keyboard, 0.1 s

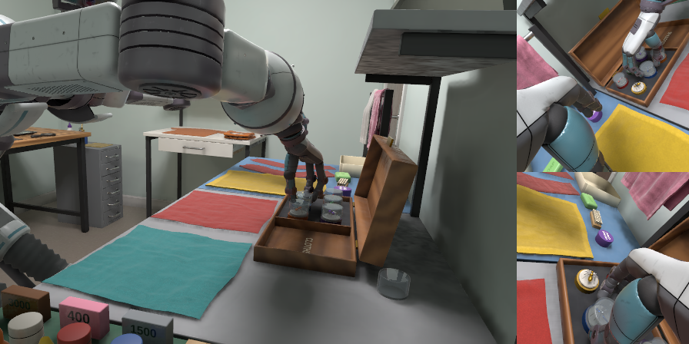R 130 260 928, 0 100 0, 77 0 64, 42, tips 21 27 153, 30 88 154, 6 90 154. L 87 129 1217, 0 100 0, -74 0 68, 119, tips 22 14 152, 30 -130 154, 6 -130 154. Camera 1096, 1 22 98, 100 -6 0

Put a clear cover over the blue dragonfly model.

R> x14 thumb 0 -2 1 index 0 1 0
